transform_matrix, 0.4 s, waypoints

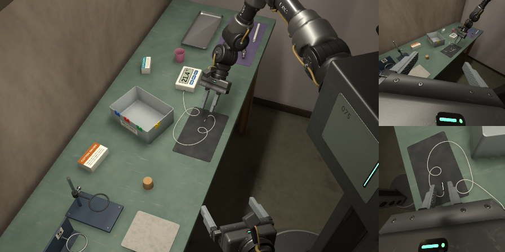R 302 -545 61, 44 43 -79, 71 -71 0, 28. L 444 29 359, 5 -94 -34, -99 0 -15, 110. Camera 649 418 1169, -18 -62 -77, -96 28 0
right matrix: 0.556 0.707 0.436 0.302 0.560 -0.707 0.433 -0.545 0.614 0.003 -0.789 0.061; gripper: 0.028
left matrix: -0.145 -0.988 0.052 0.444 -0.344 0.001 -0.939 0.029 0.928 -0.154 -0.340 0.359; gripper: 0.110

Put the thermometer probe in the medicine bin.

right matrix: 0.583 0.673 0.455 0.310 0.533 -0.739 0.411 -0.532 0.614 0.003 -0.790 0.032; gripper: 0.022
left matrix: -0.145 -0.988 0.052 0.444 -0.344 0.001 -0.939 0.028 0.928 -0.154 -0.340 0.359
